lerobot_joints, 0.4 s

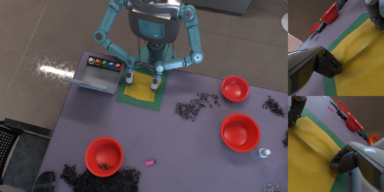R joints 63 25 -95 95 -163 68 -93, 494 -71 20, 1 1 -100, 100 3 1, 1, tips 15 37 124, 21 51 125, 4 56 124. L joints 47 31 -74 100 10 -71 74, 487 119 20, 1 -1 -100, -100 -3 -1, 0, tips 13 -37 123, 21 -50 125, 4 -51 125. Torso joints 306. Base. Camera 1099 315 1800, -28 -13 -95, -29 95 -5
{"right_j1.pos": 62.9, "right_j2.pos": 24.8, "right_j3.pos": -94.7, "right_j4.pos": 94.8, "right_j5.pos": -163.0, "right_j6.pos": 68.2, "right_j7.pos": -92.8, "right_grip.pos": 1, "right_thumb_x.pos": 14.9, "right_thumb_y.pos": 37.4, "right_thumb_z.pos": 123.6, "right_index_x.pos": 21.1, "right_index_y.pos": 50.7, "right_index_z.pos": 125.3, "right_middle_x.pos": 4.3, "right_middle_y.pos": 55.7, "right_middle_z.pos": 124.4, "left_j1.pos": 46.5, "left_j2.pos": 31.1, "left_j3.pos": -73.9, "left_j4.pos": 100.0, "left_j5.pos": 10.0, "left_j6.pos": -71.1, "left_j7.pos": 74.3, "left_grip.pos": 0, "left_thumb_x.pos": 13.3, "left_thumb_y.pos": -36.9, "left_thumb_z.pos": 123.4, "left_index_x.pos": 21.5, "left_index_y.pos": -49.6, "left_index_z.pos": 124.8, "left_middle_x.pos": 4.2, "left_middle_y.pos": -51.3, "left_middle_z.pos": 124.6, "t1.pos": 305.8, "forward.pos": 0.0, "left.pos": 0.0, "turn_left.pos": 0.0}

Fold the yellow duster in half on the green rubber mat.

{"right_j1.pos": 63.5, "right_j2.pos": 25.4, "right_j3.pos": -94.6, "right_j4.pos": 96.4, "right_j5.pos": -162.1, "right_j6.pos": 69.5, "right_j7.pos": -93.0, "right_grip.pos": 0, "right_thumb_x.pos": 15.9, "right_thumb_y.pos": 40.2, "right_thumb_z.pos": 123.7, "right_index_x.pos": 21.2, "right_index_y.pos": 47.6, "right_index_z.pos": 124.4, "right_middle_x.pos": 4.3, "right_middle_y.pos": 55.2, "right_middle_z.pos": 124.9, "left_j1.pos": 46.9, "left_j2.pos": 31.6, "left_j3.pos": -73.5, "left_j4.pos": 101.5, "left_j5.pos": 10.8, "left_j6.pos": -72.6, "left_j7.pos": 73.9, "left_grip.pos": 0, "left_thumb_x.pos": 15.3, "left_thumb_y.pos": -40.0, "left_thumb_z.pos": 122.6, "left_index_x.pos": 20.7, "left_index_y.pos": -47.2, "left_index_z.pos": 124.0, "left_middle_x.pos": 4.2, "left_middle_y.pos": -50.3, "left_middle_z.pos": 124.7, "t1.pos": 305.4, "forward.pos": 0.0, "left.pos": -0.1, "turn_left.pos": 0.0}
